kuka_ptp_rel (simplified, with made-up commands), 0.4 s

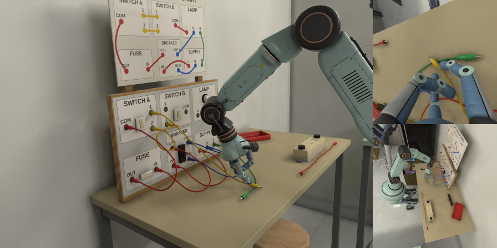R joints -13 13 108 161 -70 155, 362 17 45, -28 -33 -90, 59 68 -43, 29, tips 0 29 102, 17 10 147, -16 9 147. Torso joints 92. Base. Camera -84 804 425, 65 -73 -21, -75 -66 -6

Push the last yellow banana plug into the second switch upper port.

PTP_REL {A1 0.25, A2 1.76, A3 0.69, A4 0.14, A5 2.82, A6 0.97}
GRIP(28.3)
